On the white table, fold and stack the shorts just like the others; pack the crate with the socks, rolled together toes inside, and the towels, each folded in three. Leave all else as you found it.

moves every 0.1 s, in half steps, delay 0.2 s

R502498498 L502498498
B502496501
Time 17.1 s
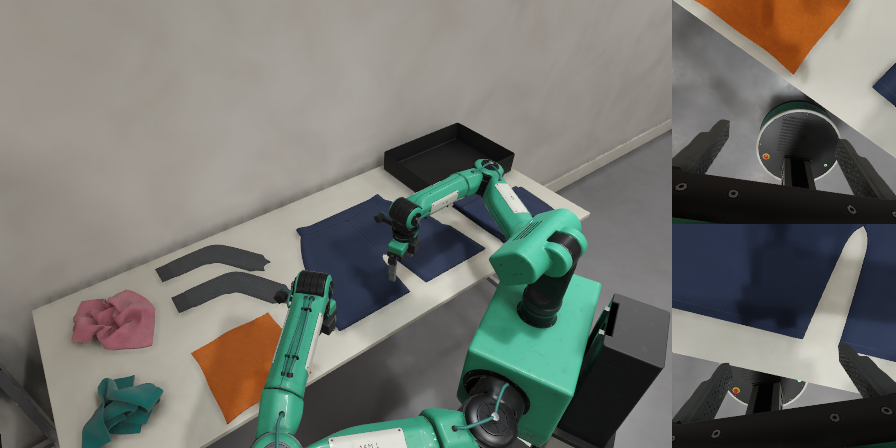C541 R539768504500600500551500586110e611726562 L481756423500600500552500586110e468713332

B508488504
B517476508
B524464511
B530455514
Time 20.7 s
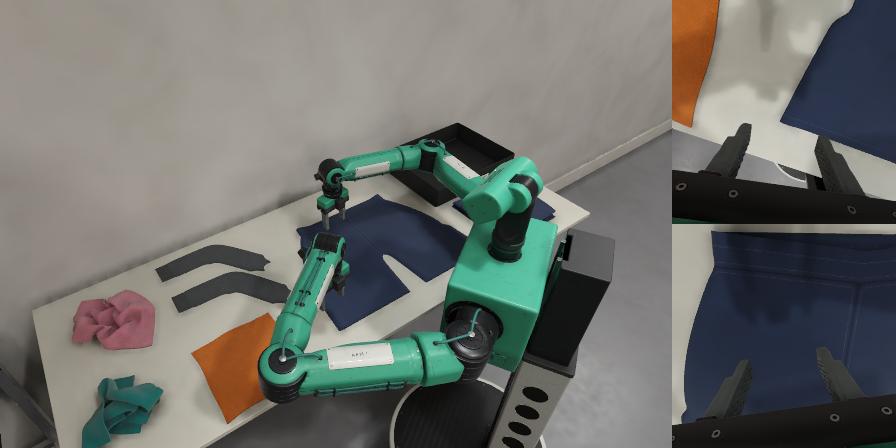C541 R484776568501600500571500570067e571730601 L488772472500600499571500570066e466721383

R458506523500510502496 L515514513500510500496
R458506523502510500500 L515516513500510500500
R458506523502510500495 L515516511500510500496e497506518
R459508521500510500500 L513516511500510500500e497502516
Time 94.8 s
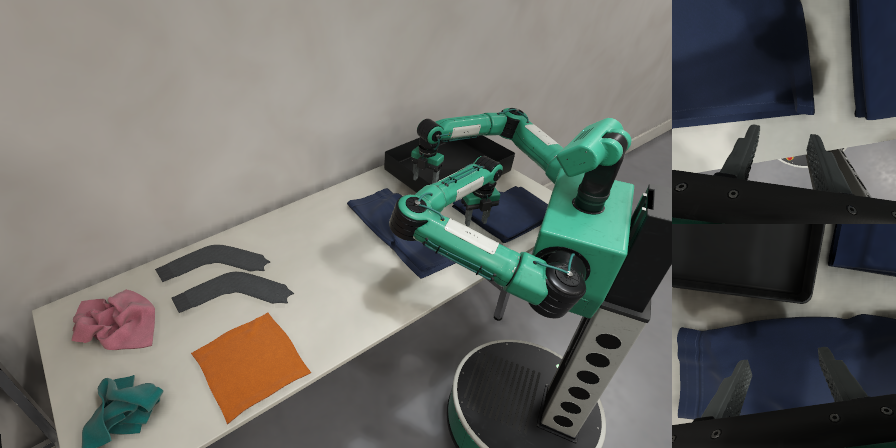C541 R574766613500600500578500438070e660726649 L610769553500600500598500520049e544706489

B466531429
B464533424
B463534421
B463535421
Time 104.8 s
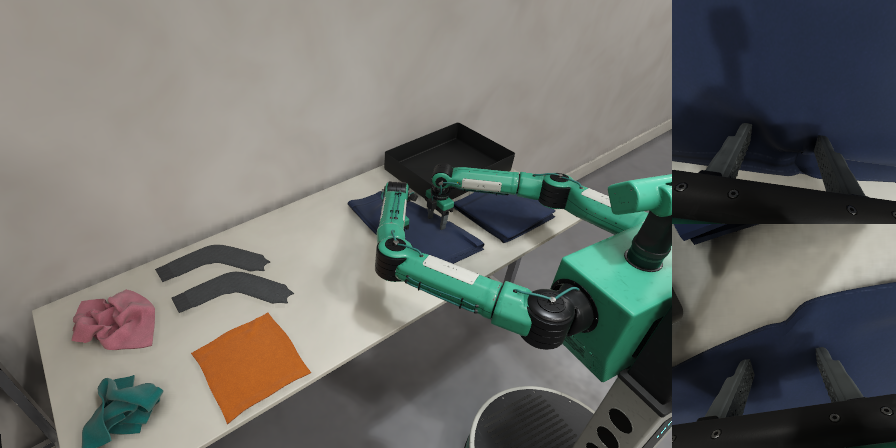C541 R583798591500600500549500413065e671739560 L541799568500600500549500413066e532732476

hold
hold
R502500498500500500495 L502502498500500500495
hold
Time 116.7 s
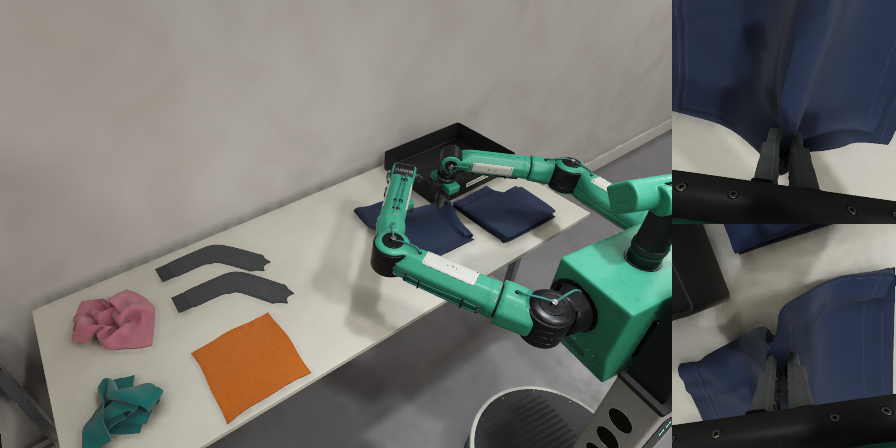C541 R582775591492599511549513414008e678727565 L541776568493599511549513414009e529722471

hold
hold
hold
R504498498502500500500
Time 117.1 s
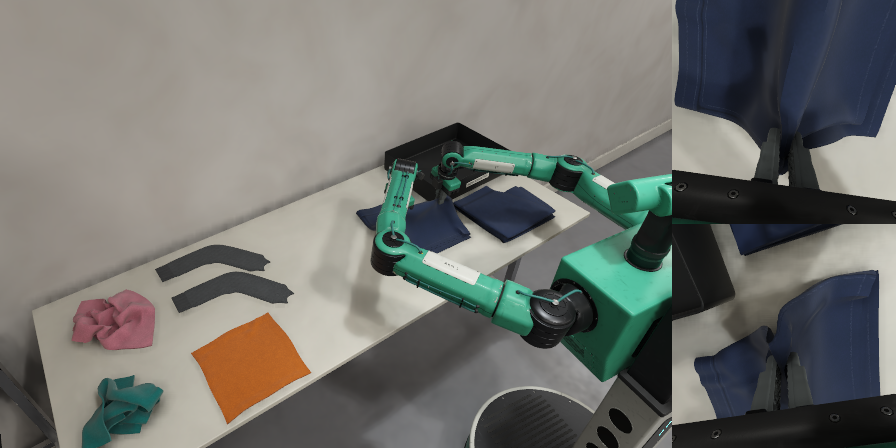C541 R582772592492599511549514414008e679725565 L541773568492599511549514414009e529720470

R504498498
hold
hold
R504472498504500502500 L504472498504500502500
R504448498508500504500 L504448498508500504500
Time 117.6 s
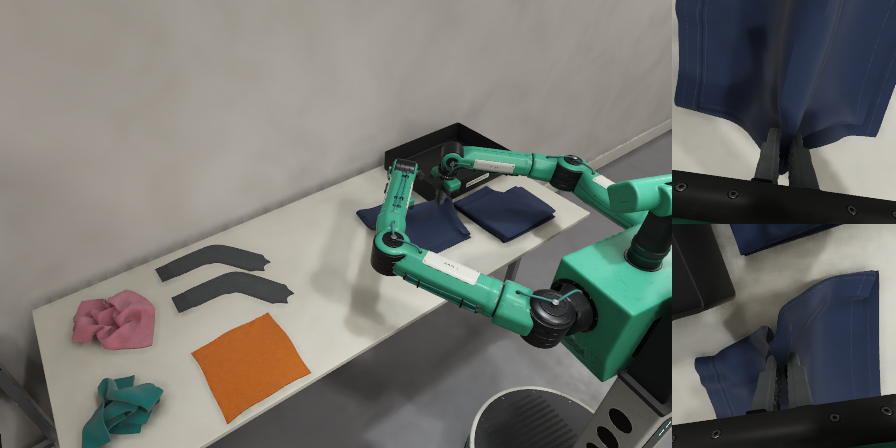C541 R582772591492599512549514414008e679725565 L542773568492599511549514414009e529720470

R506436498510498507500 L504436496510500507500e499472490
R506440498510498507500 L506440496510498507500e500472494
R506442502510500507500 L506442500510498507500e502474496
R504446502508500506500 L506444500508500506500
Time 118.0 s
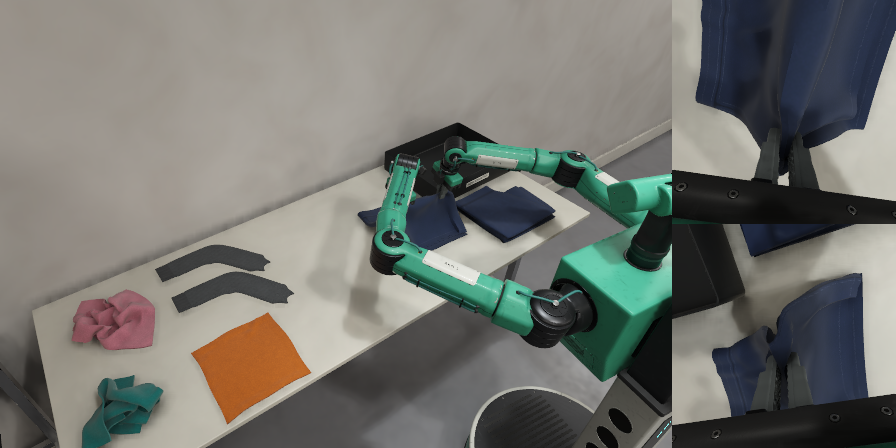C541 R583763591489598517549520415008e682719566 L542764568489598517548520415009e528715468

R504446500508500506500 L504444500508500506500
R506446500510498505500 L506444500510498505500
R508448501510498505500 L508448499510498505500
R508450503510500507500 L508450501510500507500
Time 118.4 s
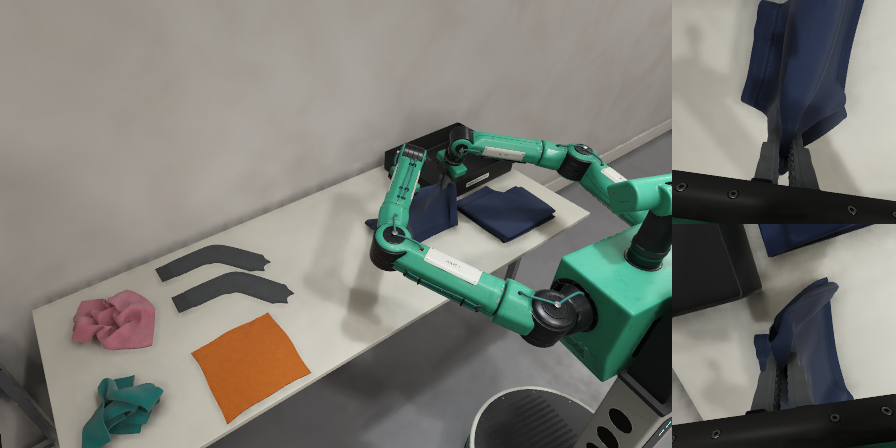C541 R583752592485596523548527417008e684714566 L542753568485596523548527417009e528711466

R508454503510500507500 L508454503510500507500
R508454504510500507500 L508456503510500507500
R508458504510498507500 L508456501510500507500
R508458504510498507500 L510458501508498506500e506480500
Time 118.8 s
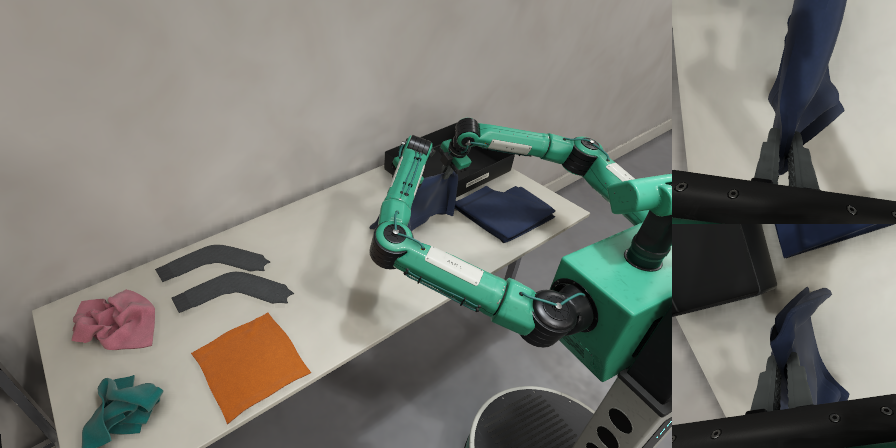C541 R584743592481594528547534419008e686710567 L543744569482594528548534419009e528708465

R510462505508500504500 L510462503508498506500e506480500
R510464505508500504500 L510462505510500507500
R510466505510500507500 L510466505510500507500
R510468505510500507500 L510468505510500505500
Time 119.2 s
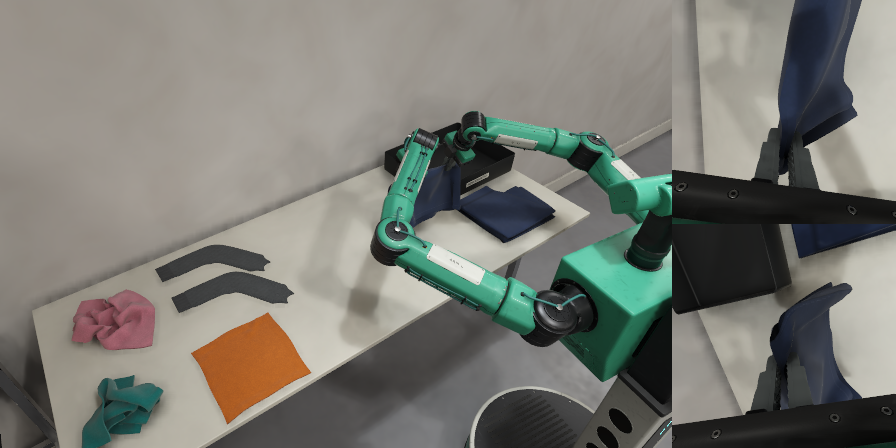C541 R585735593477591534546541421008e689706567 L545736569477591534547541421009e529704464

R514472507508498504500 L516470507508498504500
R517472511506498502500 L519470509506498504500
R525472516506500502500 L527472514
R533472520506500502500 L531472516504500502500
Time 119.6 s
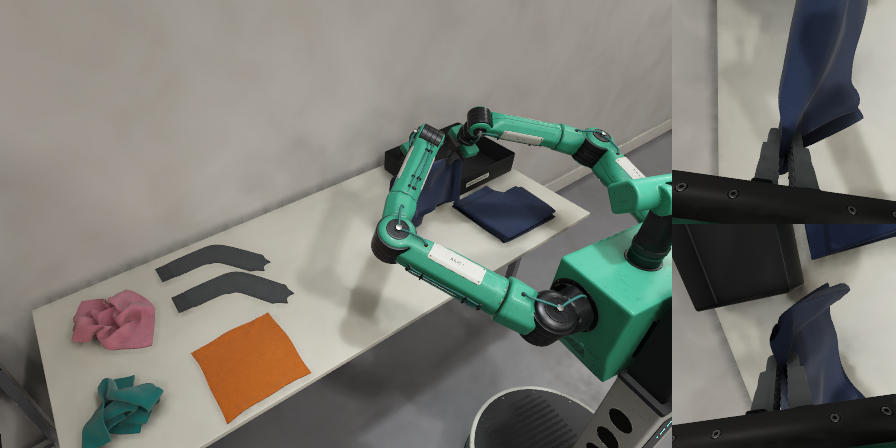C541 R587728595473588540545548425008e693702568 L547729571474588540545548425009e530701465

R537474524504498502500 L537474520506500502500
R541476525504498502500 L541474523506498502500
R544478527504500502500 L544476527504498502500
R546480531506500502500 L548478527504500504500e530482536
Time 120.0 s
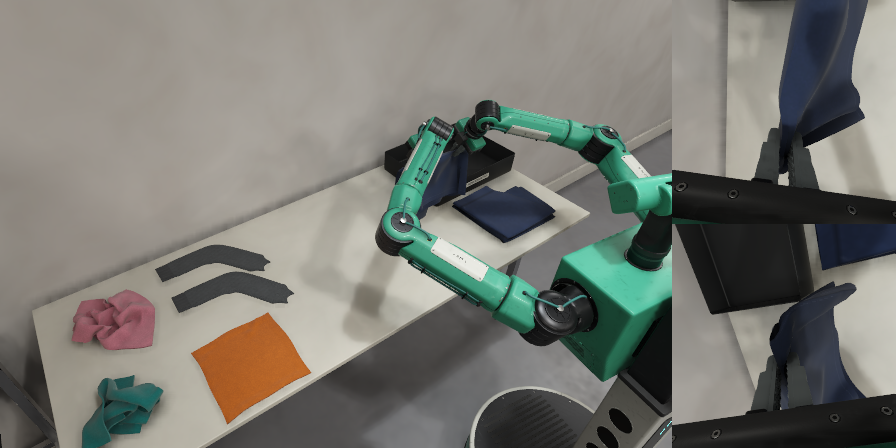C541 R593723600472586542545551427008e700701570 L553724575472586542545551426009e533699470

R548482531 L550480529506500504500e530484536
R548484529504498502500 L548484529506498502500e530486536
R544486529504498504500 L544488527506498502500
R542492527506500502500 L543490525
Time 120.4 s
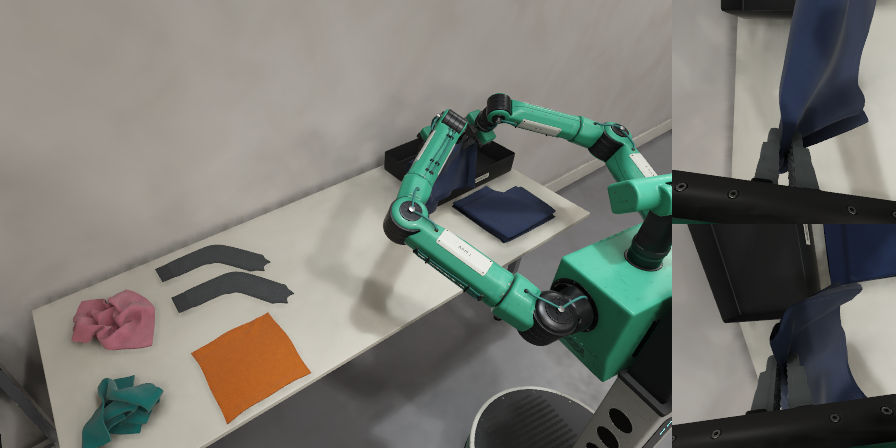C541 R601720606471585544545553428008e707700571 L561721581470584544544553428009e538696475

R540494527 L541494525504500502500
R539496524502500500500 L539496524
R539496524 L539498522
R539498524502498500500 L539498522
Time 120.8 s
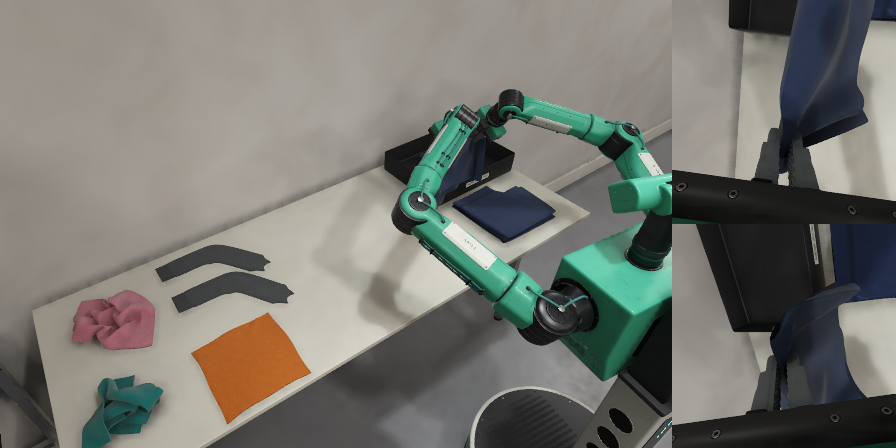C541 R610718613469583547544556430008e717701574 L571719587469583547544556430009e545694483

R539498524 L539498522502500500500
R537498524 L539496522
R537498524 L539498522e534494530
R539498524502500500500 L539498524502498500500
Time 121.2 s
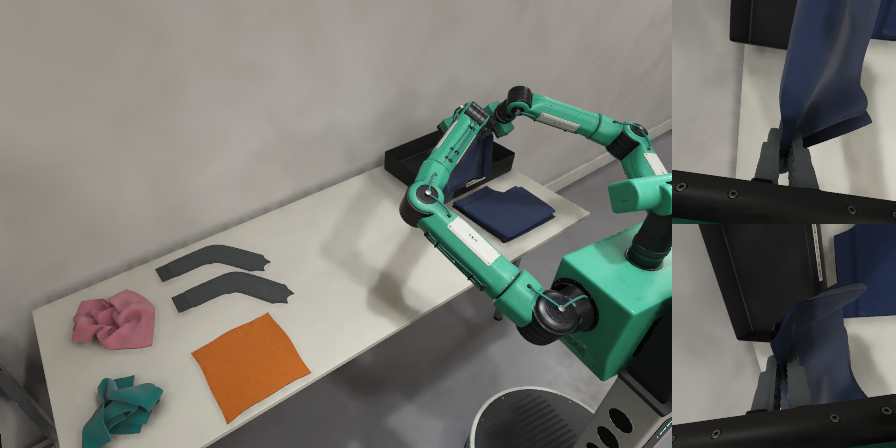C541 R618718618468582547545557431008e724703574 L579719593469582547544557430009e551693489

R539498524 L539498524
R537498522 L539496522
R537500524 L537498522
R537500524502500500500 L537498522502500500500
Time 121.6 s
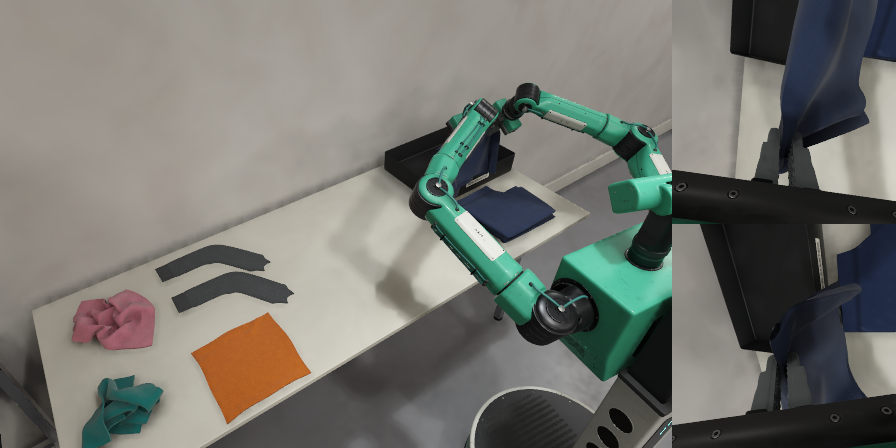C541 R626718624468582547545557431008e730704575 L587720598468582547545557431009e558692495

R538498526 L537500524
R539498524 L539500524
R539498524502498500500 L539500524502500500500
R537500524 L537500522
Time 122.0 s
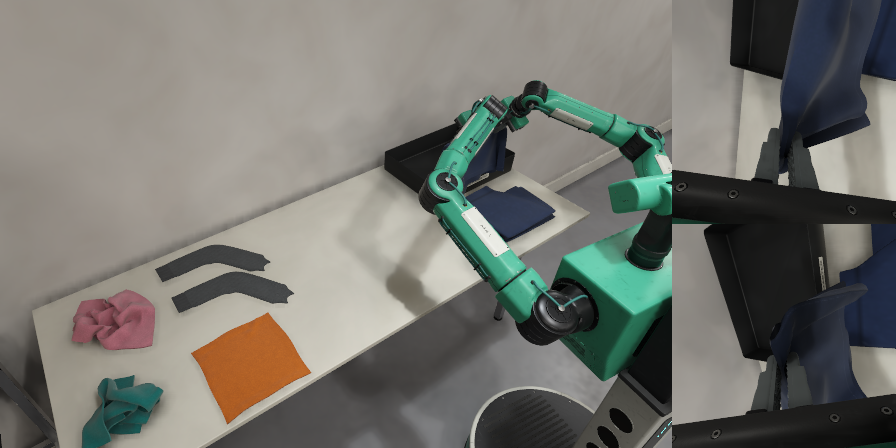C541 R634719630468582548545558431008e736706575 L594720604468582548545557431009e565693500

R537500524 L537500522e545500525
R535500524502500500500 L537500524502500502500
R536502526 L537500524504498502500
R536502526502500500500 L537502524
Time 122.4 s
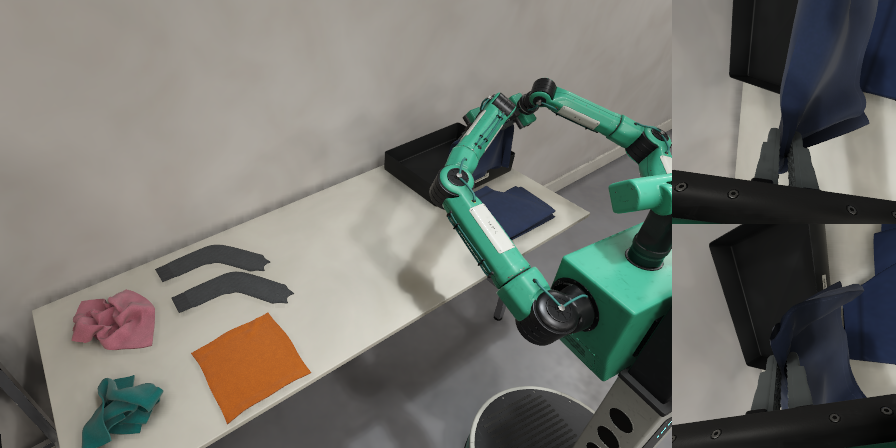C541 R640719635467582548545558432008e740707575 L601721609468582548545557432009e571693504

R536502526 L537502524
R535502524502500500500 L535502522
R521500513 L521500511
hold
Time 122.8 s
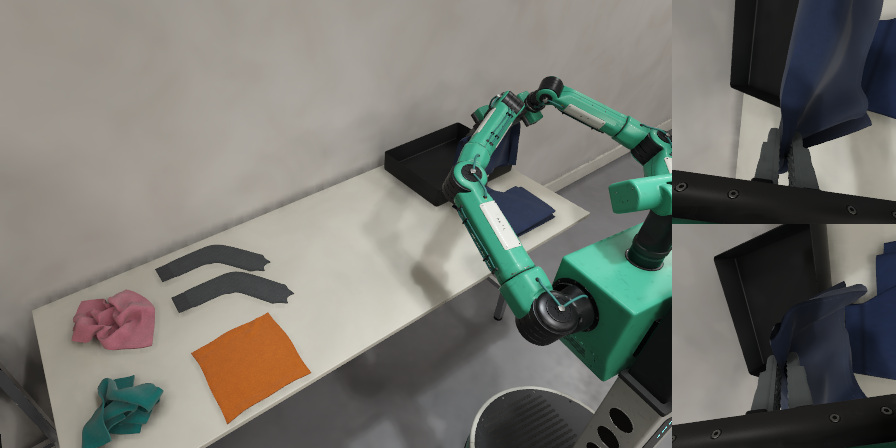C541 R649721642467581548545558433008e746710575 L610722616467581548545559433009e584694510

hold
hold
R500496496
hold
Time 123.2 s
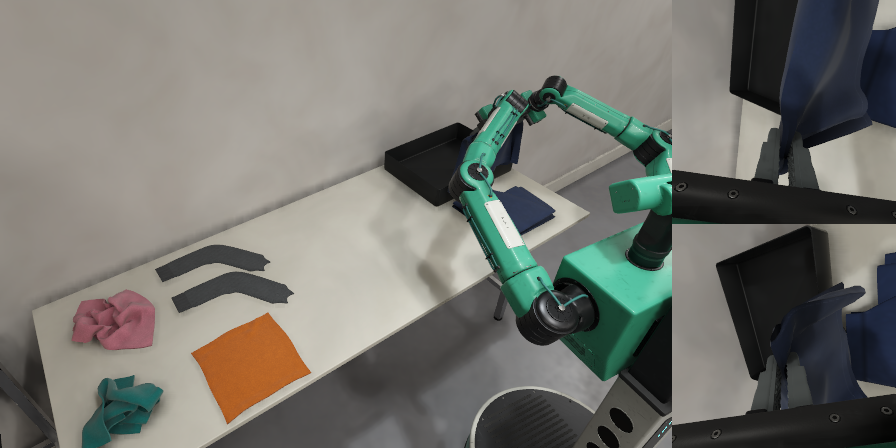C541 R651721644467581549545559433008e746710574 L612722617467581549545559433009e584694510

hold
hold
L498496494
hold
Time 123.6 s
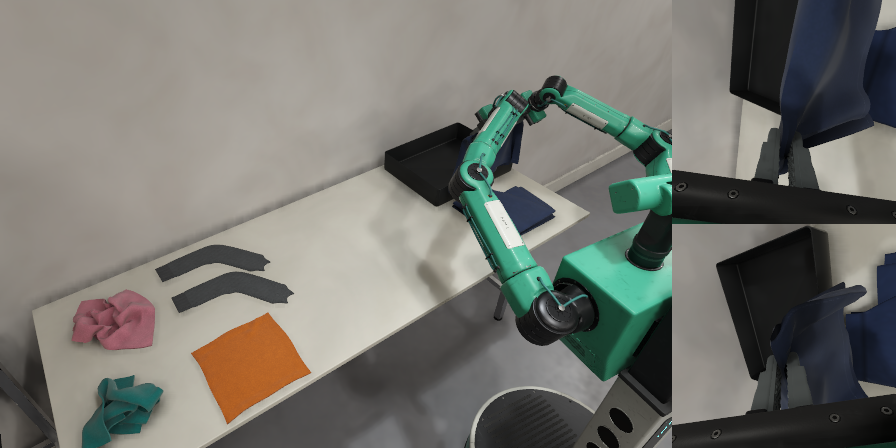C541 R651721644467581549545559433008e746710574 L612722617467581549545559433009e584694511

R500496496
hold
hold
hold
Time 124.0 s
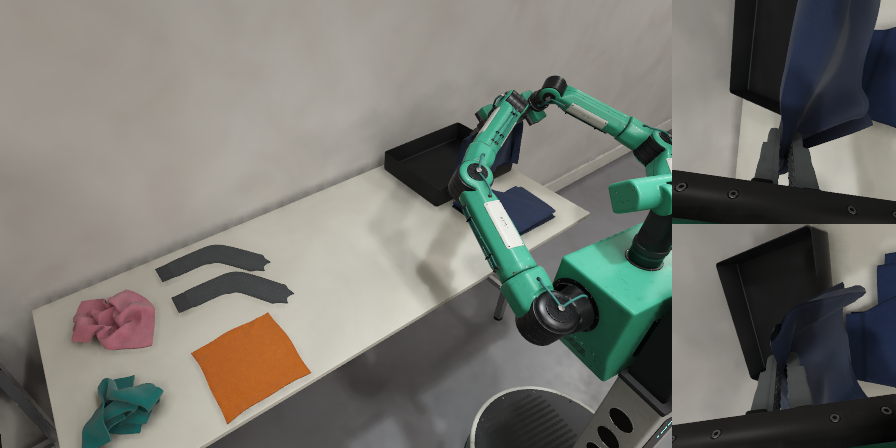C541 R651721644467581549545559433008e746710574 L612722617467581549545559433009e584694510

hold
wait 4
R496508500504500502500 L496508500504500500500
R494520506 L494520506506500502500
R492528507506500502500 L492528507506500504500
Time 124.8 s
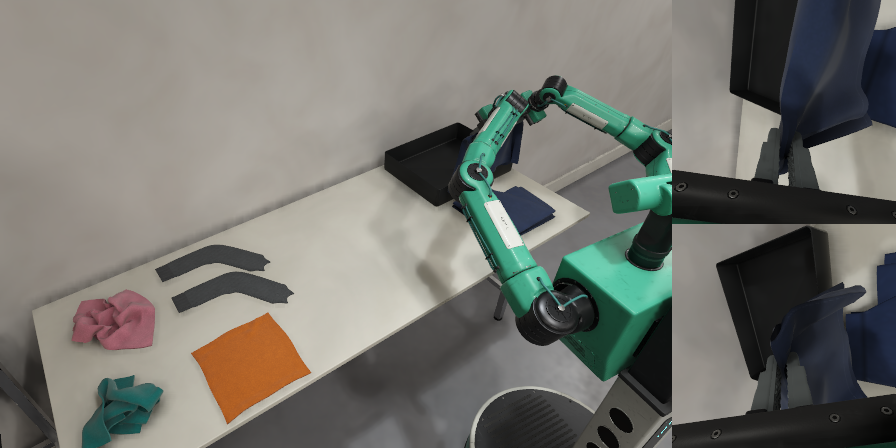C541 R651721644467581549545559433008e747710574 L612722617467581549545559433009e584694510

R492526505506500504500 L492528505504500504500
R496526502506500504500 L492526503506500502500e496512504
R498524502506500504500 L496526502506500502500
R496526500506500502500 L496526498506500504500
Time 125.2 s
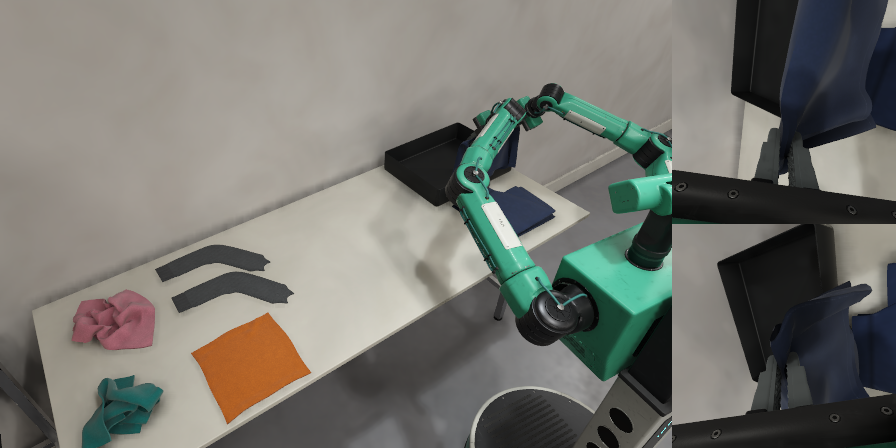C541 R650728646465578552543563435008e748714575 L611729619465578552544563436009e582697511

R498528500506500502500 L498528498506500504500
R498530498506498502500 L498528498
R500530496504500502500 L500530496504500502500
R503530492504500504500 L500530494506500502500
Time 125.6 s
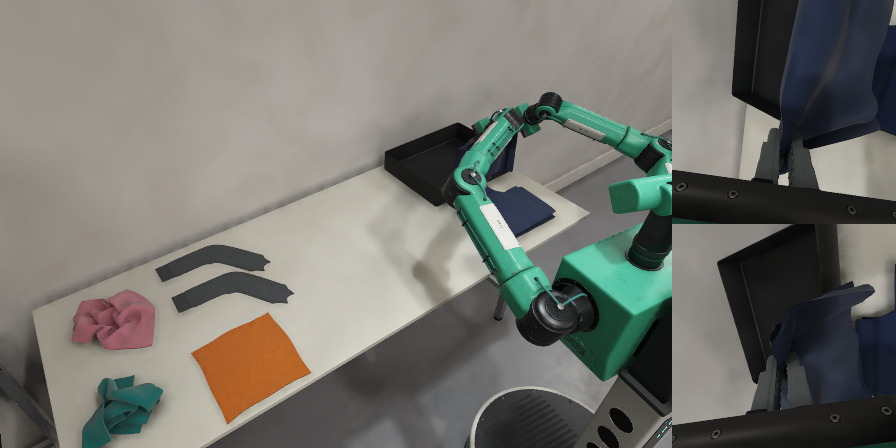C541 R649734646463575555542566438008e751718575 L610735620463575555542566438009e580700511

R503530490506500504500 L503530492506500502500
R505528490 L503526490504500502500
R505522488504500502500 L505524488504500504500
R507516484504500502500 L507520484
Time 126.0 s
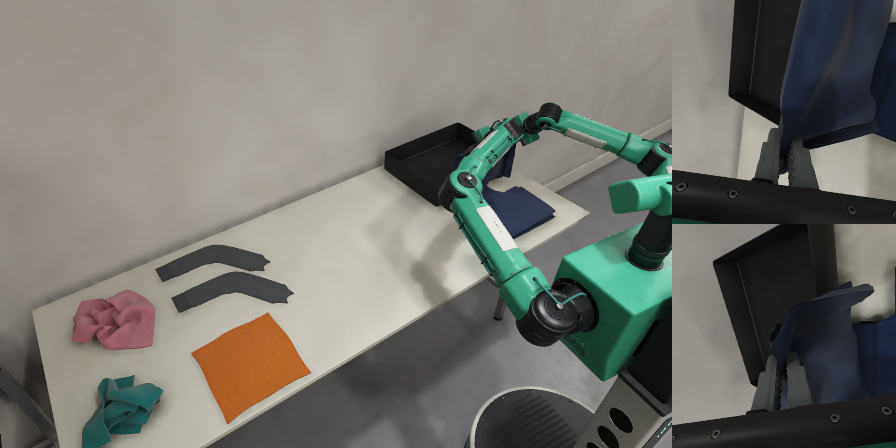C541 R650741645461573557540569440008e754722574 L611742619462573557541569440009e578703511

R509512481504500502500 L511514481504500502500
R514508473504500502500e524502494 L516508473e496496498
R520508467504500502500 L518508467502500502500
R522504463504500502500 L520506463502500502500
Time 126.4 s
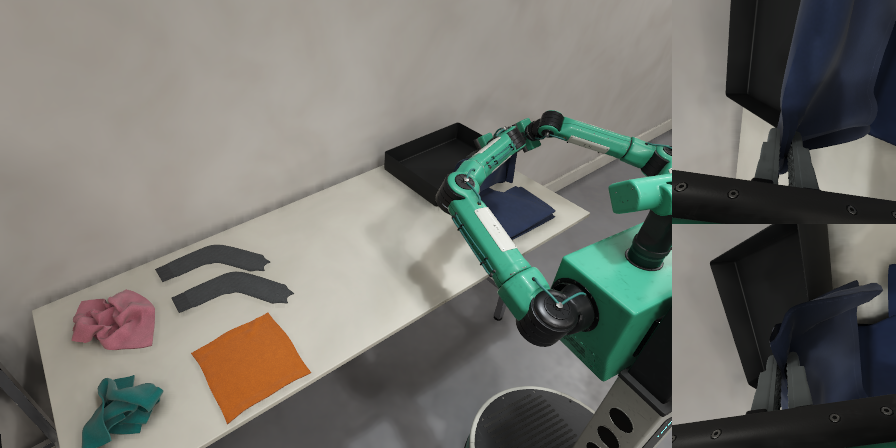C541 R651745643460571558539571441008e757724574 L613746616461571559540571441009e577704511

R524508461 L522508461504500502500
R522508461504500502500 L524508461
R522510461 L524512461502500502500
R524512461504500502500 L524514461504500502500
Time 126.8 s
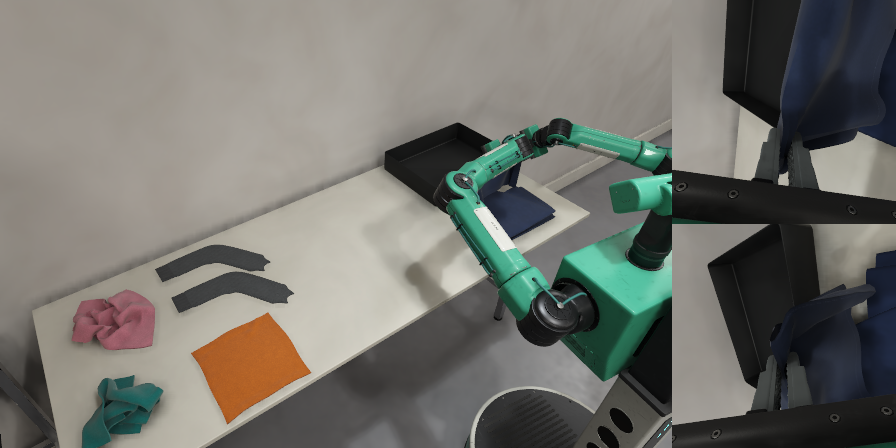C541 R657747635459569560538573443008e767725570 L618748608460569560539573443009e574702509

R522514461504500502500 L522516463506500502500
R522518461506500502500 L522518461506500504500e502498500
R522520461506500502500 L522520461504500504500
R524522461506500504500 L524522461504500504500
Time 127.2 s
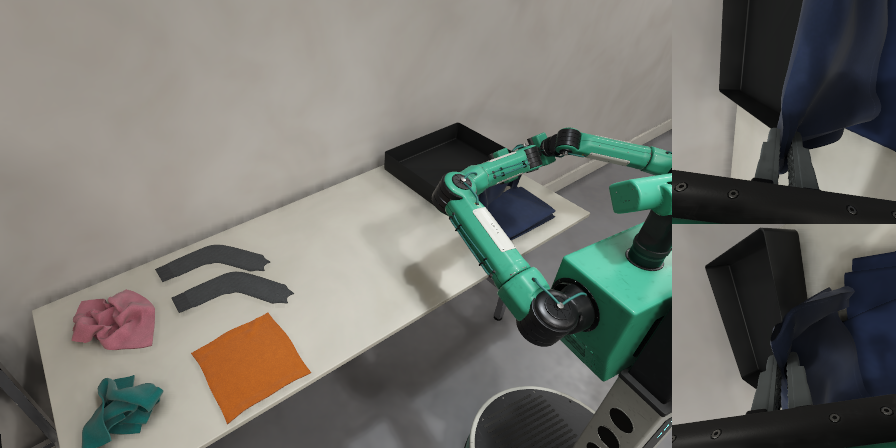C541 R662751627458566562537575445008e774727567 L623752601458566563537575446009e574702509

R522522461506500504500 L524524463504500502500
R522524463 L522526463506500502500
R520522465504500502500 L520524465
R512514477 L513514477502500502500
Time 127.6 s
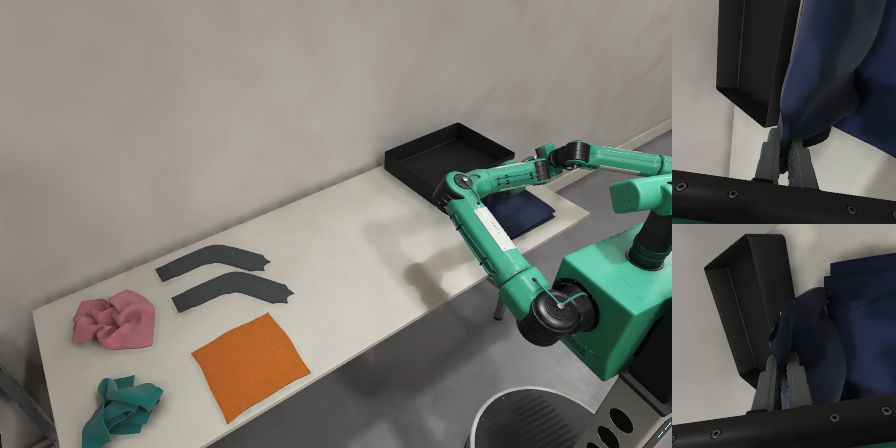C541 R667755621456563565535578448008e780730564 L628756594457563564535577447009e574703509

hold
hold
R498496498
hold
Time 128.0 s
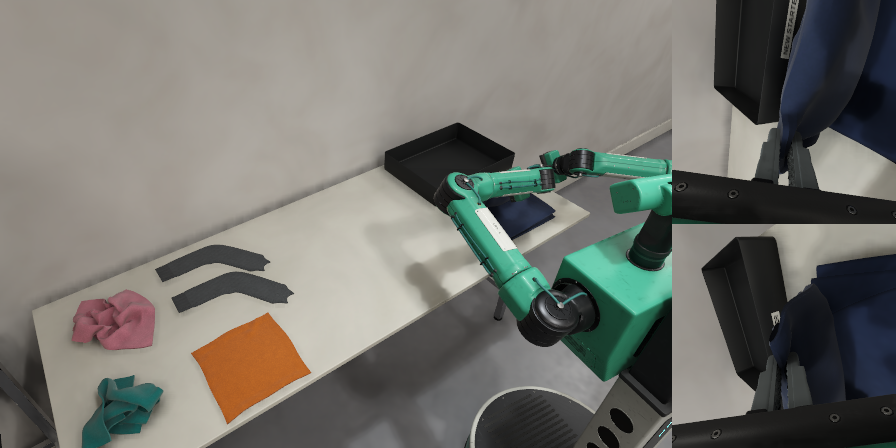C541 R669758618456562565534579449008e784731561 L630759591456562565535578448009e575704510

L498496496502500500500
hold
R498496498
hold
hold
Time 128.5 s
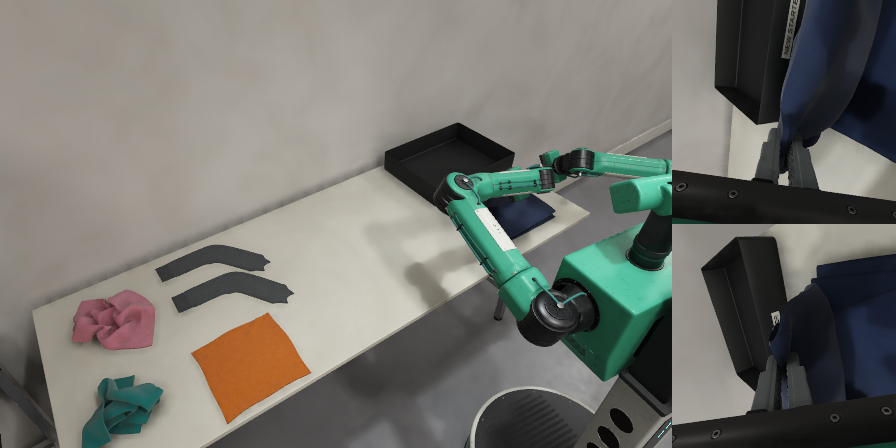C541 R669758618456562565534579449008e784731561 L630759591456562566535579449009e575704510

hold
hold
R507508482504500502500 L509510485502500502500
R516520471506500502500 L518522473506500504500
R520526465508500504500 L522528467508500504500e515508509
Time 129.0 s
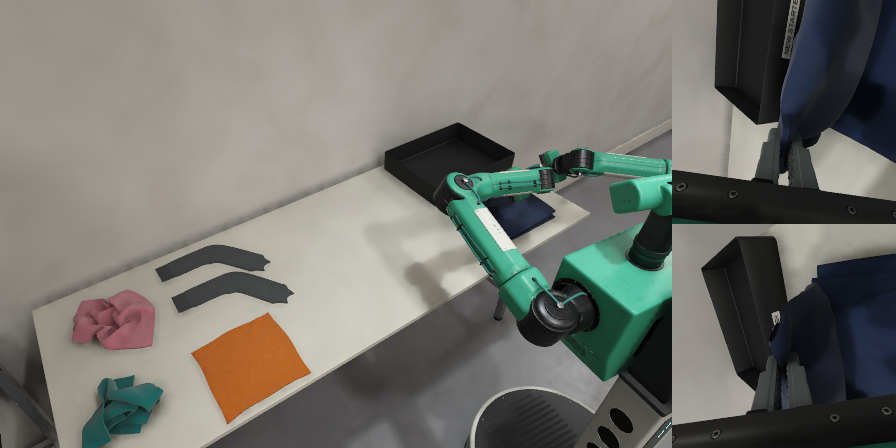C541 R669759617456561566534579449008e785732561 L630760590456561566534579449009e575704510

R520526467508500504500 L520526467506500504500
R518526469506500504500e527510480 L518528467506500504500
R516526469506500504500e523504481 L518528469506500504500
R516526471506500504500e523506481 L514526473506498504500
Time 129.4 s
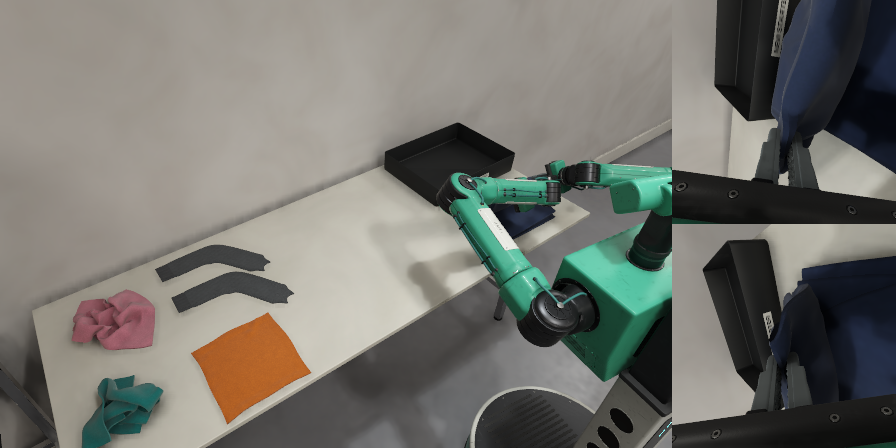C541 R673765610454556569531583453007e791735556 L635766584454557569531582453009e578706512

R514526473506500502500e517512485 L516524475506500504500
R513522477506500502500 L513524477
R511522479 L511524479504500502500
R511522481504500502500 L511522479
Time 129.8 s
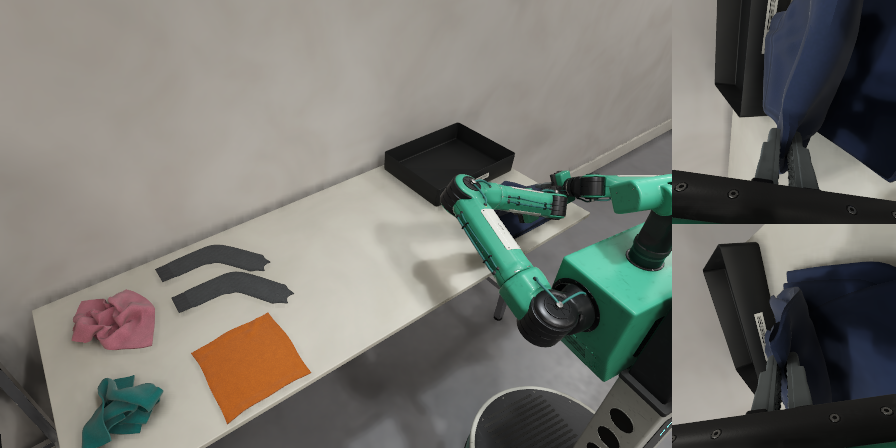C541 R677771605453552571529585456007e795736553 L638772579453553571529585456009e582708514

R511520481504500502500 L511522481504500502500
R511520481504500502500 L511520483504500502500
R509518481504500502500 L509520483504500502500
R509518483 L509518483504500502500
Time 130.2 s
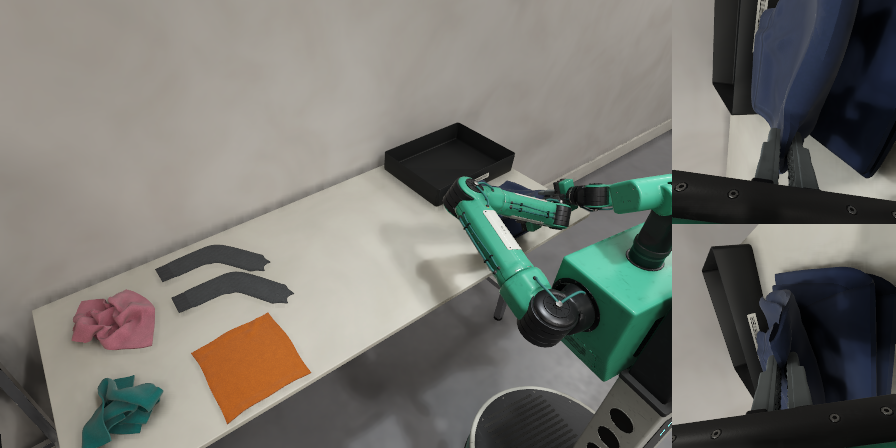C541 R679776602452550572528587458007e798738550 L640777576452550572528586458009e584712516

R505516484504498502500 L507518484504500502500
R497512486e503532492 L505514488
R493508488502498502500e503556488 L503510492
R499508492e505566480 L503508492502500500500
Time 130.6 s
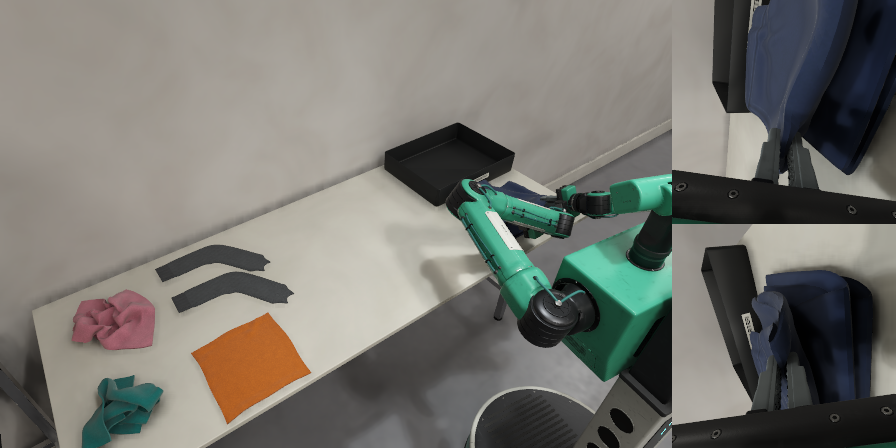C541 R680779599450548573527588461007e799741548 L642781573451548573527588460009e586715517

R510506497502502500500e506564474 L503506492
R512502499e509542479 L502502494502500502500
hold
hold
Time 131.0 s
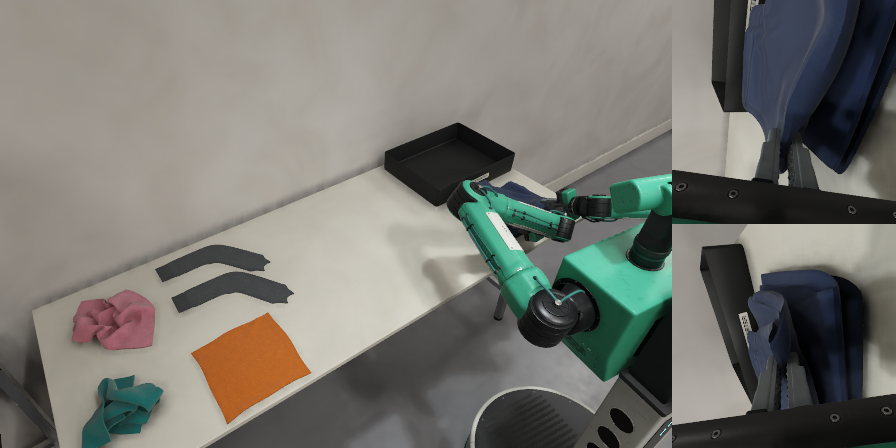C541 R681781599451547573526588461007e800751544 L642782572451547573527588461009e587716517

R498498498502500500500
hold
hold
R500498496
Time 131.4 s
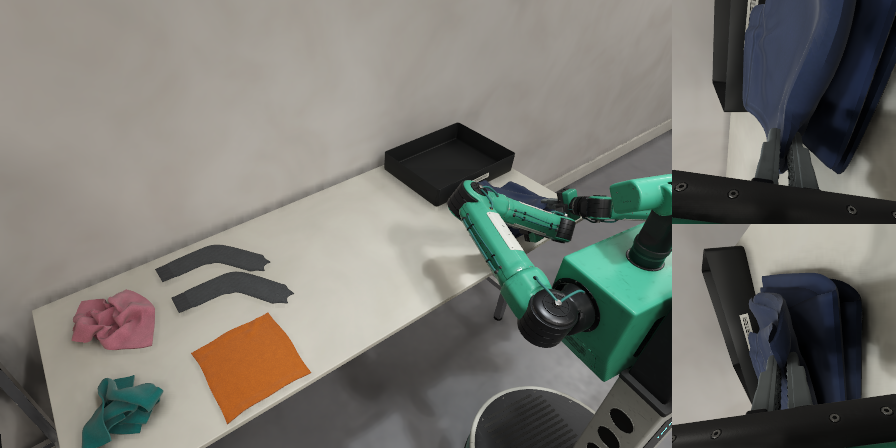C541 R681781599450547573526588461007e801753543 L642782572451547573526588461009e588716517

hold
R498498496 L498498498
R498500496 L496500498
hold
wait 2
